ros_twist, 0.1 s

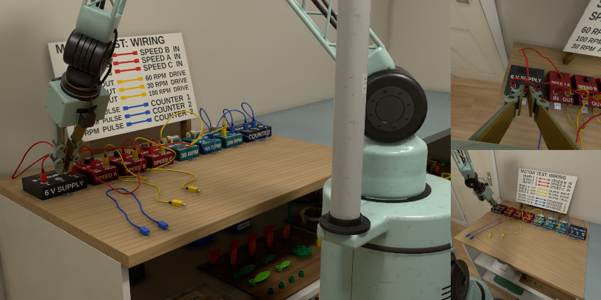R 725 356 85, 52 -1 -86, 0 -100 1, 12. Camera -522 988 489, 69 -67 -27, -70 -71 -2

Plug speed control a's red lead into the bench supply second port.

twist: {linear: {x: 0.005, y: 0.003, z: -0.007}, angular: {x: 0.00, y: 0.00, z: 0.00}}
gripper: {position: 0.000}
